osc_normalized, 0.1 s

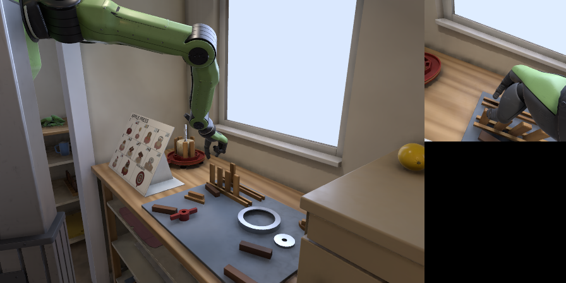R 297 -605 150, 27 9 -96, 36 -93 1, 13, tips 15 27 124, 15 67 126, 6 43 74, -10 41 66. Camera -752 -341 529, 93 -23 -28, -24 -97 0

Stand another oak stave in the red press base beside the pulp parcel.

[-0.004, 0.004, -0.052, 0.012, -0.027, -0.005, 0.72, 0.000, 0.000, 0.000, 0.000, 0.000, 0.000, 0.000, 0.000, 0.000, 0.000, 0.000, 0.000]
